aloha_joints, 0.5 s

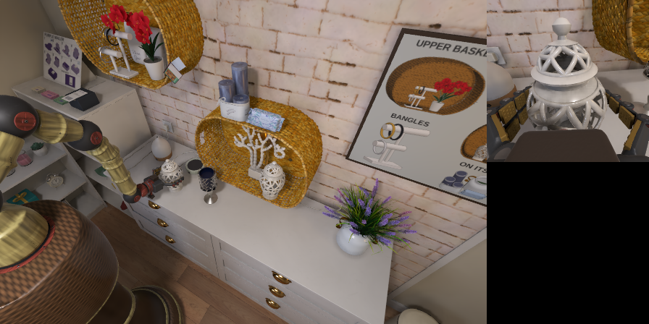R joints -13 60 68 50 18 -73 0, 688 61 115, 96 -10 -28, -10 -99 0, 132. Torso joints 531. Base. Camera 65 -723 1113, 63 33 -70, 47 -88 0
[-0.218, 1.039, 1.193, 0.880, 0.323, -1.268, -0.006, 1.00, 0.531, 0.000, 0.000, 0.000]

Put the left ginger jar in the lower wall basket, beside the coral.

[-0.218, 1.037, 1.194, 0.881, 0.322, -1.267, -0.007, 0.85, 0.531, 0.000, 0.000, 0.000]
